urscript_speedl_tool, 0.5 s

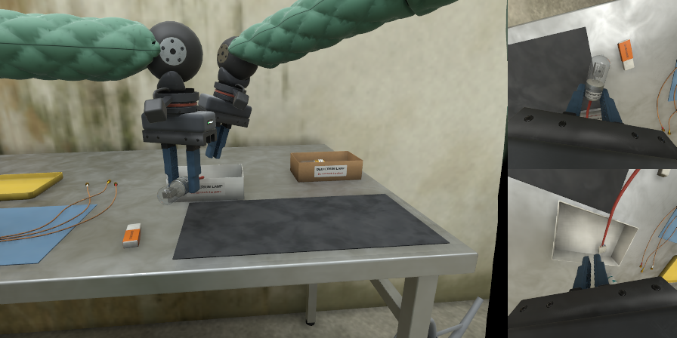R -94 166 679, -30 96 -2, -78 -26 -56, 8. L -122 175 495, 0 100 0, -94 0 34, 29. Camera 1033, 0 29 96, 100 2 0

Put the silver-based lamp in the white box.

speedl(in_tool([0.050, -0.111, -0.024, -0.59, -0.34, 0.00]), a=5) # right
rq_move(255) # right
speedl(in_tool([0.000, -0.001, 0.000, 0.00, 0.00, 0.00]), a=5) # left
rq_move(255) # left
